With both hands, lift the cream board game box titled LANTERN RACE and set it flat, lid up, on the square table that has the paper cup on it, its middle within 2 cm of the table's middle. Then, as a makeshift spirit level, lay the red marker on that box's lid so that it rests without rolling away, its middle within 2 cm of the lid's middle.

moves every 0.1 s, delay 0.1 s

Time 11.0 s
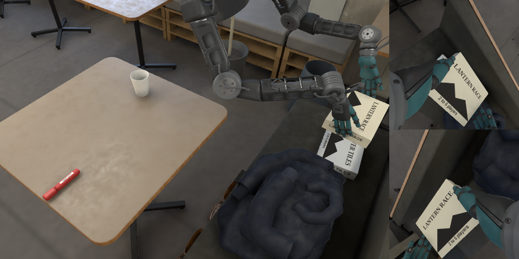C546 R653693470569537562503585447032t555604574i529646591m503657598r481647594e530664466 L675692497456537418447416491029t555396574i527357597m504346602r482355597e620665599

R467463500i498496506m503483517r503487514 L451466481495504504500r500509509
R460471498m503483517 L444474478
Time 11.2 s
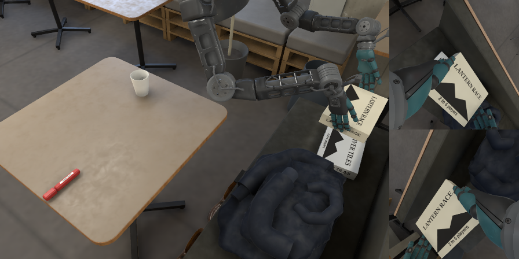C546 R646685468570537562502584446032t555604574i529646593m503656599r482647595e525665464 L668684496456538418446416490029t555396574i527357597m504346602r482356598e620665601

R456477497505498495500i498496505m503482517r503487514 L441480477495504505500
R455481497i497496505 L439485477m500512511
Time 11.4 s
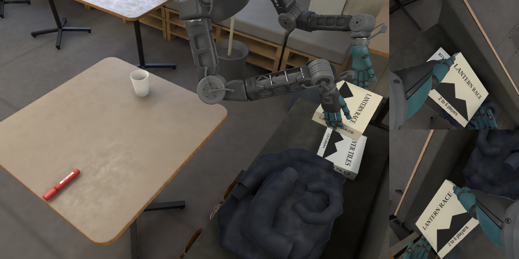C546 R633679464570537561502584446031t555604574i528645594m503655600r482646596e512665460 L656679492456538419446416490029t555396574i527357597m504346602r482356598e616668601

R456483497i497496505r503488512 L439485478
R456484497505497495500i497496505m504482516 L439485478494504505500r501508509
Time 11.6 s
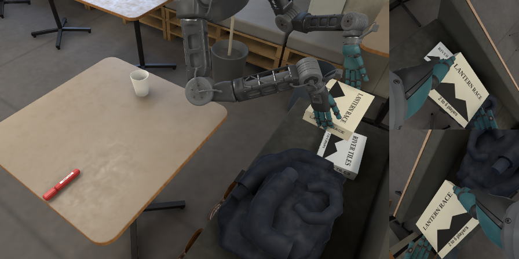C546 R623676461570537561502584446030t555604574i528644595m503654601r482646597e502665458 L645676489456538419446416490029t555396574i527356597m504346601r482355598e613670600

R455484497i497496506m504482516 L439485477e487507494
R455484497505498495500i497496506 L438486477495504505500m500512512e493504496
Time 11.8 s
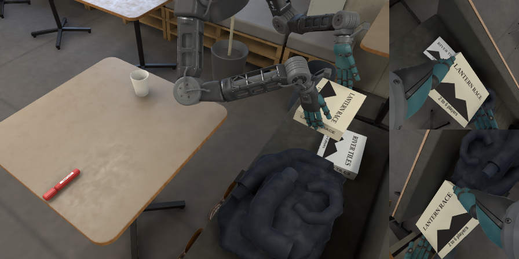C546 R612674459570538561502584446030t555604574i527644596m504654601r482645598e492663456 L635673486455538419446416491030t555396574i527356596m505346601r482355597e611671599

R456484497r503488511 L438485478i499507507r500508508e498501495
R456484497 L438485479m499513513r500507508e497500493
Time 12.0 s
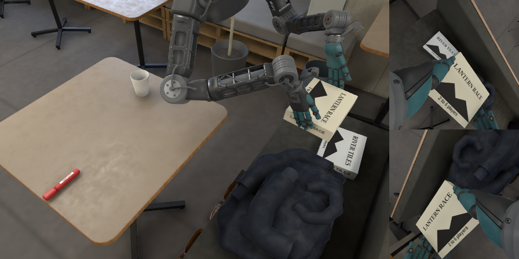C546 R601671456571538560501584446030t555604574i527644597m504653602r482645598e481660455 L624671483455538419446416490030t555396574i527356596m505346600r482354597e611671598

R455485496i497493507m503483516r503488511 L438486479494505505500r500508508e499499491
R454485496 L438485478i500508509r500507508e500498487
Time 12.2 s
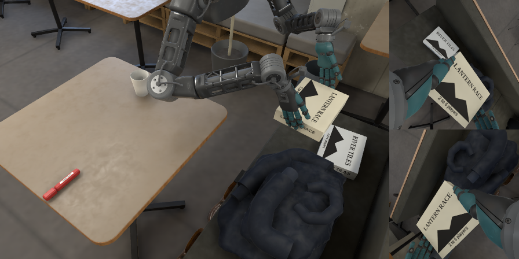C546 R591668453571538560501584446029t555604574i527643598m504653602r482644598e471656456 L614668480455538419446416491031t555396574i526355595m504345600r482354597e612670597

R455485496 L438485479m500515514r501509509e504495484
R457486497505498495500i498497503 L440485479i500509510m500515515r501508508e497498481
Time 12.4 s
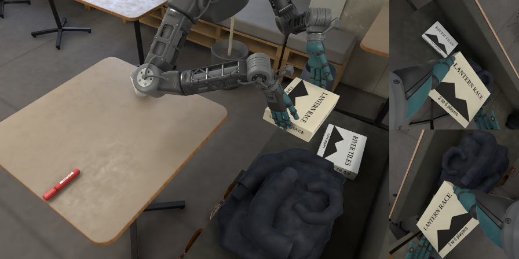C546 R580665450571538560501584446029t555604574i526643598m504653603r482644598e461652458 L603666477454538420446416491031t555396574i526355595m504345600r482354596e614668593

R459487498r503490510e469500532 L443486480e487502478
R463488500i498497502 L446486482m500515515r501509509
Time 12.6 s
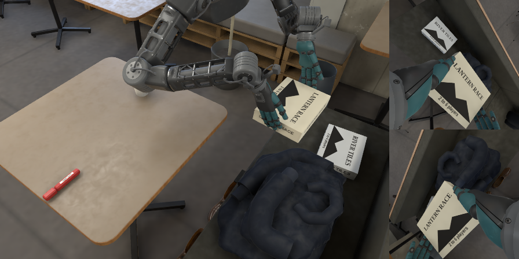C546 R573663448571538559501584445029t555604574i526643598m504653603r483644598e457650461 L596664475454538420446416491030t555396574i527355595m504345600r482354597e614668591

R467489500i498497503m503484514 L450487484494504505500m500516515r501510509
R473490501506497495500 L456489485
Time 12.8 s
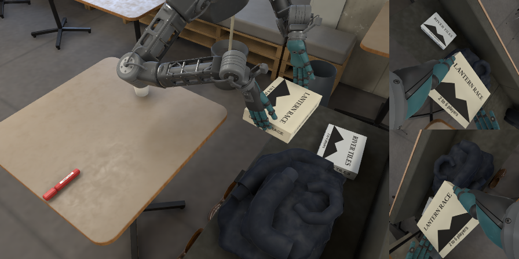C546 R562661445571538559501584445030t555604574i526643597m505654602r483645597e449650469 L585661472454538420446416492030t555396574i527355596m504346601r482355597e610668584

R478492503 L462490485m500516515
R484493504505497495500r502489511 L467491487
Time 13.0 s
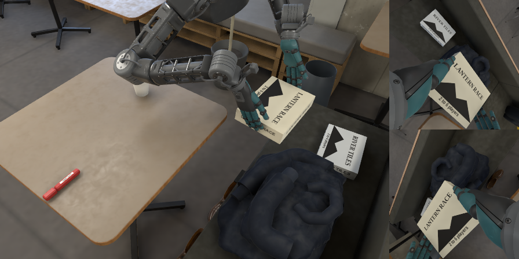C546 R556659444571537559501584446030t555604574i526644596m505654601r483645597e446650473 L579660470454538420446416492030t555396574i527356596m504346601r482356598e607668580

R489494505m503482516 L471492489
R496496508i499496504 L479494491
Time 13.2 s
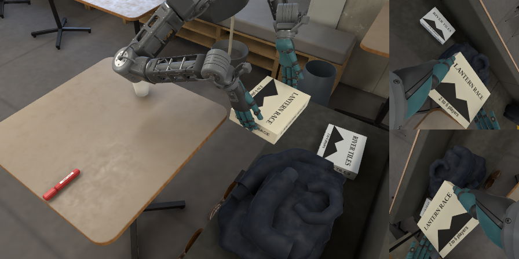C546 R551658443571538559500584446030t555604574i526644596m505654601r483645597e445650476 L575659469454538420446416492030t555396574i527356596m504346602r482356598e605668578

Rm502482516r502488511 Lr501508509
Li500508508
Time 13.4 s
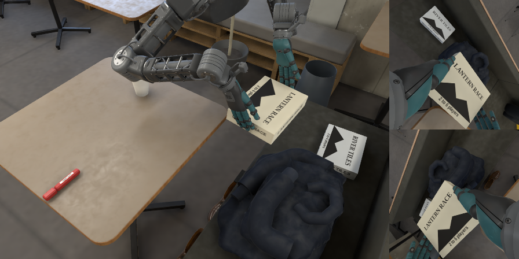C546 R550658442572538559500584446030t555604574i526644596m505654601r483645597e445650477 L574658469454538420446416492030t555396574i527356596m504346602r482356598e604668577

Ri499496505 L490497494m500516515
hold
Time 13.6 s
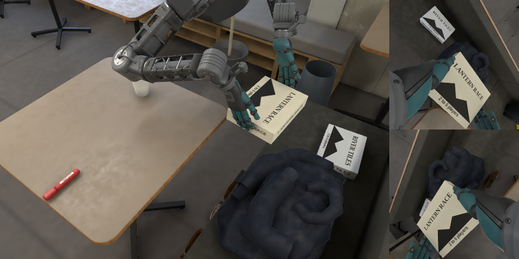C546 R551658443571538559501584446030t555604574i526643596m505654601r483645597e444650477 L574658469454538420446417492030t555396574i527356596m504346601r483355598e604668577

Li500509509 B500499496
B500497488
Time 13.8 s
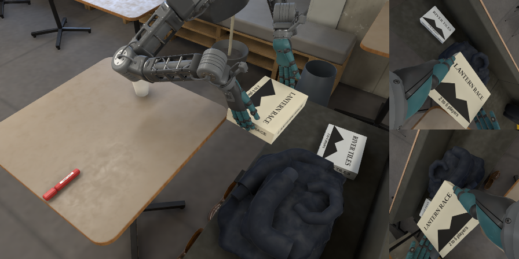C546 R550658442572538559500584446030t555604574i526644597m505654601r483645597e444650477 L573659469453538420446416492030t555396574i527356596m504346601r483355598e604668577

Rm502482516 B500495478
Rr502488512 Li499509509 B500493469
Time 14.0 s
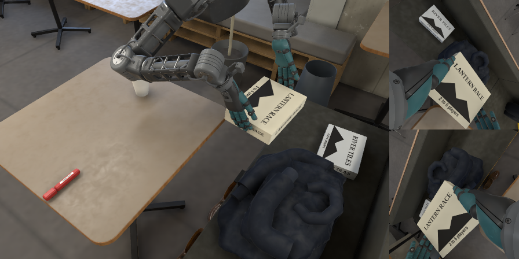C546 R548658442573538557499584446030t555604574i526644597m505654601r483645597e443650478 L572659468452538421445417493029t555396574i527356596m505346602r483355598e604668576

Ri500496504 B500491461
Rr501488512 B501489453
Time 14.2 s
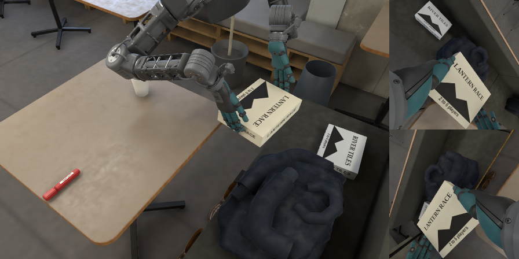C546 R538658439577538552496584446030t555604574i526643597m505654601r483645597e435650482 L564659463447538424445416496029t555396574i527356596m505346602r483355598e604668568

Lm500517515r500508508 B502487446
L489496494495504506500i499510509 B502486439
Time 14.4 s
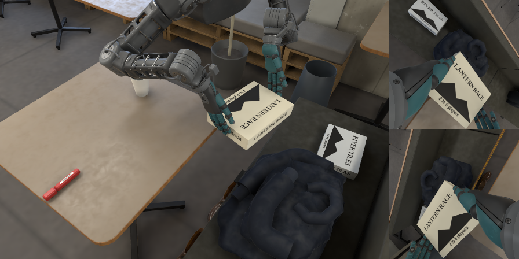C546 R527658436580538546492584446030t555604574i527643597m505654601r483645597e428650488 L555659458441538429445416501029t555396574i527356596m505346602r482356598e602668560

B502484433
R508499509 L487497496 B503483428
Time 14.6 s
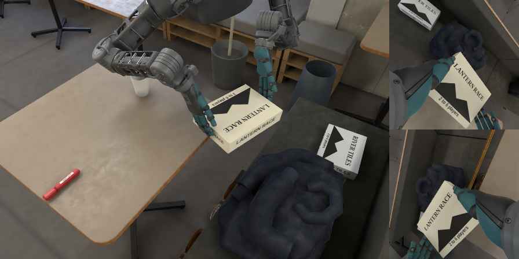C546 R517658434584538540488584447030t555604574i527643597m505654601r483645597e424650491 L546658454436538434446416504029t555396574i527357597m505347602r482356598e602668555

Rm502481517 B505481424
Li500508509 B507481420
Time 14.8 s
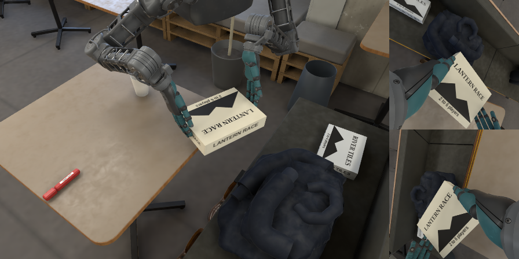C546 R497658432588538528481584449030t555604574i527643597m505654601r483645597e411650504 L528659449427538443447416512029t555396574i527357597m504347602r482356598e597668537

Lr501507507 B508480418
Rm501481517 Li500509510 B509480416
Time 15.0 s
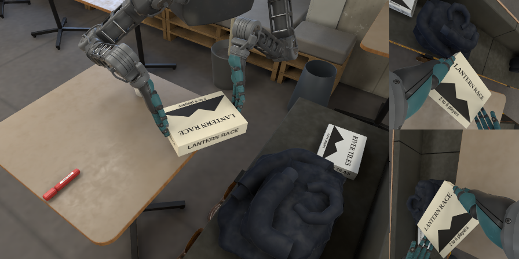C546 R480658432591538517475584451030t555604574i527643597m505654601r483645597e404650514 L514658444421538453449416518029t555396574i527356597m504347602r482356598e592668524

Lm499516515r501507506 B511481416
Ri500496505 B512482417
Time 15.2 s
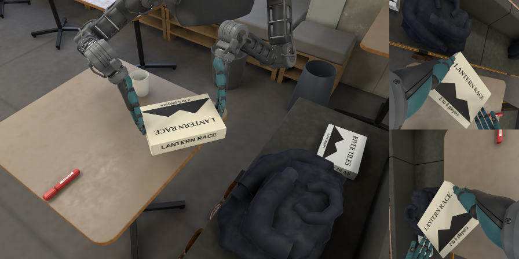C546 R467658434592538508470584454030t555604574i526643597m504654601r482645597e400650519 L501659443417538460451416523029t555396574i527356597m505347602r483356598e589668518

Lr500506506 B512483418
Li499510509r500508508 B512484421
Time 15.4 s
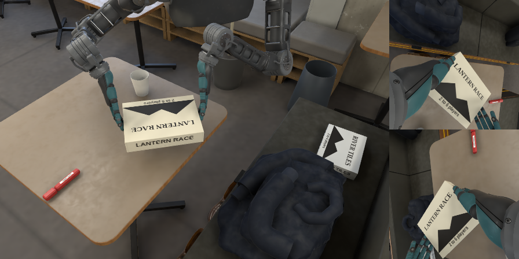C546 R448658438592538494463584459030t555604574i526644597m504654601r482645597e393650535 L483658441412538474455416530030t555396574i527356596m504346602r483356598e578668500

Ri500496504 B513486424
Ri500497504 Lr501507508 B513488429
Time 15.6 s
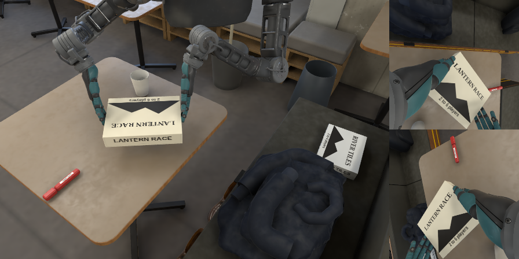C546 R437658441592538486460584463030t555604574i526644597m504654602r482645597e392650541 L472659442410538481457416534029t555396574i527356596m504346602r482356598e574668494

Li500510510 B512490434
Ri501497503 Lr501506507 B511491440
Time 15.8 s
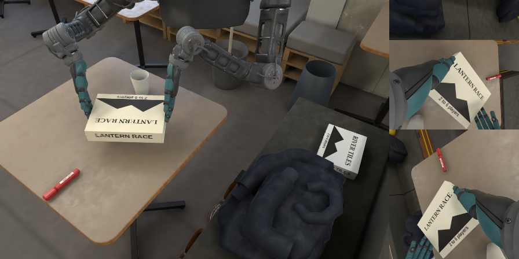C546 R423658448589538475456584468030t555604574i526644597m504654601r482645597e391650555 L458658444408538493462416539029t555396574i526357596m504347602r482356598e564668481

Ri501496504m502480517 Li500511511r501506506 B510493447
Rr502487512 B509494454
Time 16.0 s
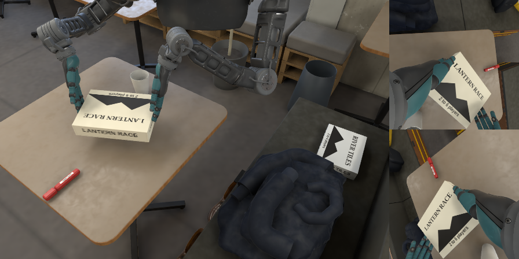C546 R414658453587538468453584472029t555604574i527643598m504653602r482645597e391650562 L449659447408538501465416542029t555396574i527356596m504346602r482355598e557668474

Li500511511m500517515r501505505 B507496462
Rr501488511 Lr501506506 B506497471
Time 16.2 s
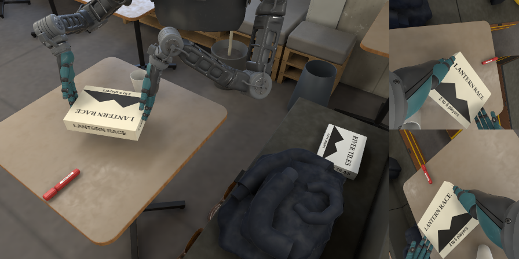C546 R409658456585538463452584474029t555604574i527642599m504653603r483644598e391650565 L444659448408539505467416544029t555396574i527356596m504346602r482355598e555668472

B504498480
Ri500498501 B502499489
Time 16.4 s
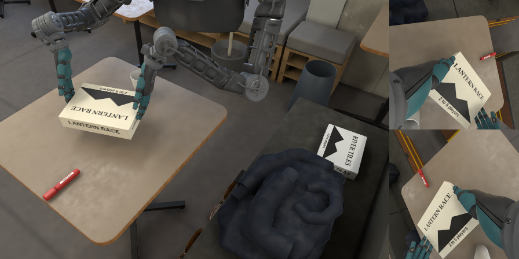C546 R405658460583538460451584476028t555604574i527642599m504652603r482644599e392650570 L440659450408539509469416545029t555396574i527356596m504346602r482356598e550668467

Ri500498501m502482516r501489510
Ri500498500
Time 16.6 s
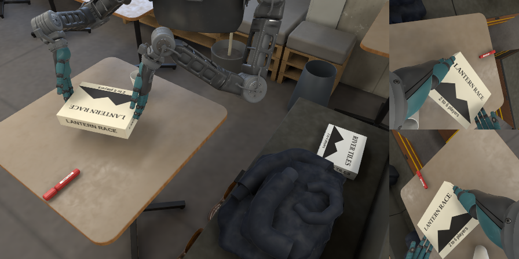C546 R405658460583538459450584477028t555604574i527642599m504652603r482644599e393650571 L439659450408539509469416545029t555396574i527356596m504347602r482356598e550668467

Ri500499500m502483515r501490510
Ri501499499
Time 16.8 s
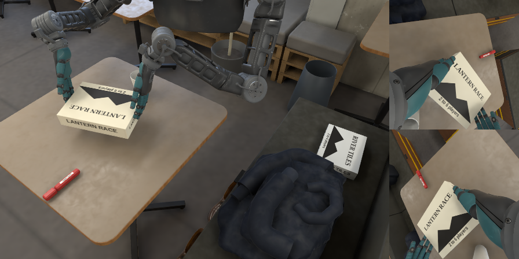C546 R405658460583538459451584477029t555604574i527643597m504653602r482645598e392650571 L439659450408539509470416546029t555396574i527357597m504347602r482356598e550668467

Ri501498500 Lr501505505
Ri501499500 Li499511511
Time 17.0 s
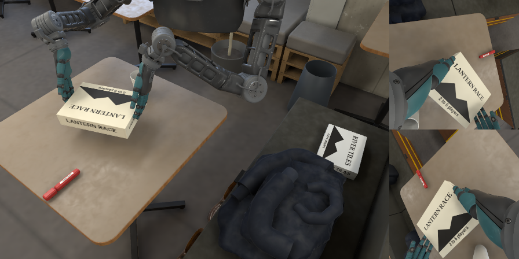C546 R405658460583538460451584477030t555604574i527644595m504654601r482645597e392650571 L439658450408538509470416546029t555396574i527357597m505347602r483356598e550668467

Ri501501498 Lr500505505
Ri500498503
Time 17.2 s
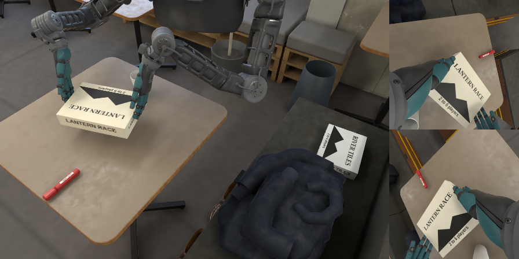C546 R405658460583538460451584477030t555604574i527644594m504654601r482646597e392650571 L439658450408538509470416546029t555396574i527357597m505347602r483356598e550668467

Rm502480518
Ri500497504
R512499498r502487512
R510504499i500497504 L491502508502503507500r500504505
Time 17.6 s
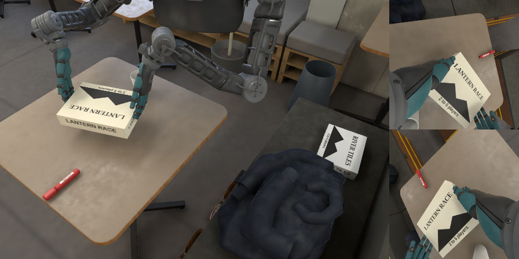C546 R405658460583538460451584477030t555604574i527644595m504654601r482646597e392650571 L439658450408538509470416546029t555396574i527357597m504347602r482356598e550668467

R508510501498496493500i500500501m503479518 L491508510
R508515501i499499502 L490514511502502507500i499510510
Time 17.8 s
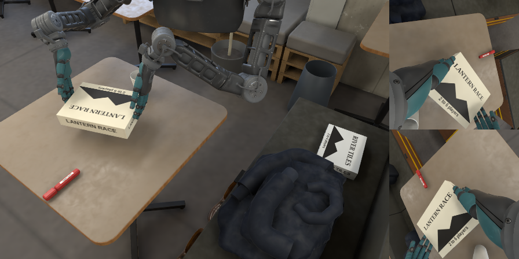C546 R405659460584538460451584477029t555604574i527643596m504654602r482645598e393650571 L439660450408538509470417546029t555396574i527357597m504347602r482356598e551669468

R509518501498496494500i499498503 L490517511502501507500r500504504
R510519500497496494500i499496504 L490518510502501507500m500516514r500503503
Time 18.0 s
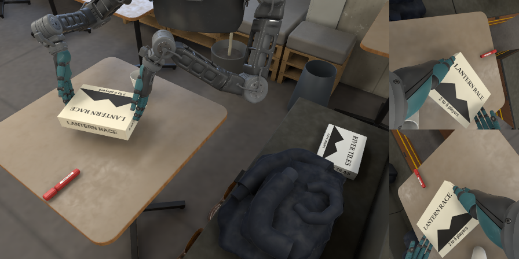C546 R404662461584537461452584477029t555604574i527644596m504653602r482644598e394651572 L439662451408538509470416546029t555396574i527357597m504347602r482356598e551669469

R510519499498496494500i499497503 L490518508m500515514
R511517498498496494500 L490515507
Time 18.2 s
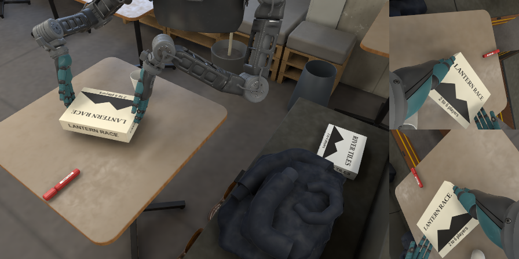C546 R404666462584537461452584476029t555604574i527643597m504653603r482644598e395651573 L439667452408538507469416546029t555396574i527357597m504347602r482356598e553671471

R511514498i499497504m502481516 L490511506
R512509498m503482516 L491507506
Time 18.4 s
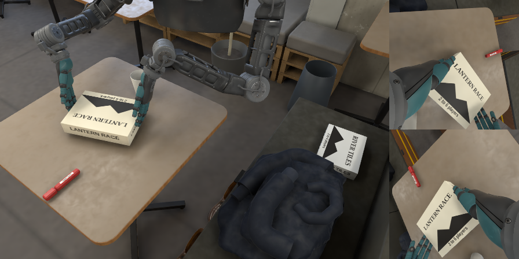C546 R404671462585537462452584476029t555604574i527643597m504653603r482644599e396652573 L439672452408538507469416545029t555396574i527357597m504347602r482355598e554672473

R512505498i499498503 L491504507
Rr503489510
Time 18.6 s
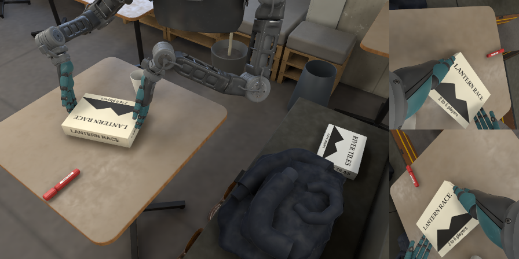C546 R404673462585538462452584475029t555604574i527643598m504653603r482644599e397652574 L439673452408538507469417546029t555396574i527357597m505347602r482355598e555672473

Ri500498502 L491500506503502507500
Lr500503503e504502502
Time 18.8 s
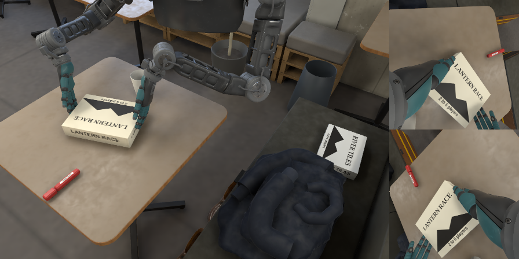C546 R404673462585538462452584475029t555604574i527643597m504653603r482644599e397652574 L439673452408538507469417546029t555396574i527357598m505347602r483356598e555672474

R512499498 L491500506503503507500i498509509
Rm502483515 Lm498515514
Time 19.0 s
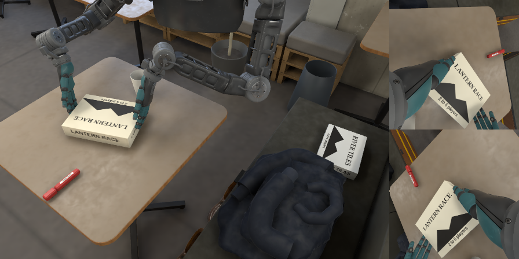C546 R404673462585538462452584475029t555604574i527643597m505653603r483644599e397652574 L439673452408538506469417546029t555396574i528357598m505347602r483356598e555672473

R511499498r502490510 L492499506i498509508
R505499500 L497499504
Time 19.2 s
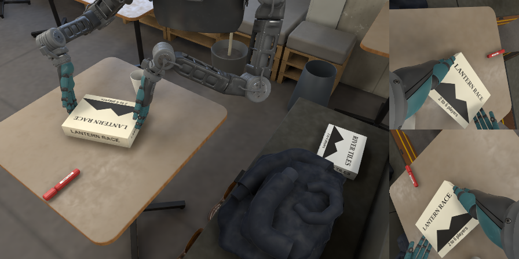C546 R404673462585538462452584475029t555604574i527643597m505653603r483644599e397652574 L439673452408538506468417546028t555396574i527357598m505347603r483356598e555672473

R498499502i499499502 L504499502i498508508m498514513
R489497504r502492508 L513497499i498508507m498513512r499501502
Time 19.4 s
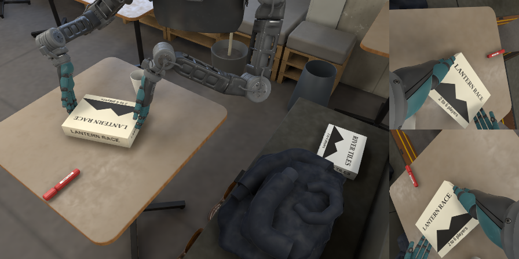C546 R403673462585537463453584475027t555604574i527642599m505651605r483642601e397652574 L440673452407537507470416546026t555396574i527360600m505349605r483357600e557672473

R481494506i500501499r502493506 L521493496m498512511r499499499
R481482506i501502497m501492507r501500500 L520480495i499505504m500507506r500498497
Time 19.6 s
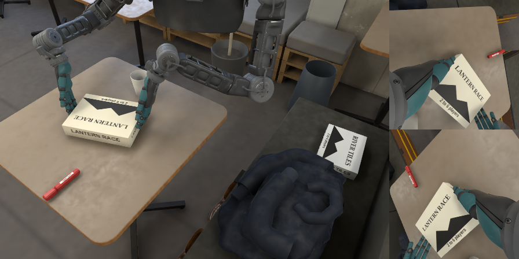C546 R399673463586534463455585474023t555604574i526642599m506642613r484636607e397652574 L443672451407535508472415545020t555396574i525365605m503356611r482357600e562673473

R486468504m499503498r499506494 L514468496i501494495m500496497r500498497e505495490
R491463502m498513488r498509492 L508463497i501492493m501488489e495492486
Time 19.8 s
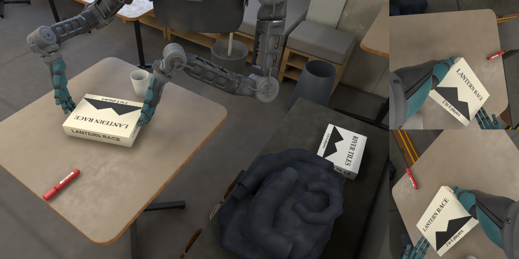C546 R396670464587533463456586473020t555604574i526642599m506637617r485635608e396652573 L446669451406533509474414544017t555396574i525367606m503361616r482357600e563673473

R494466501i500502497m498514486r498508492 L505467498i501492493m501488488
R497479501m499510490 L503479500i501495495m501493492
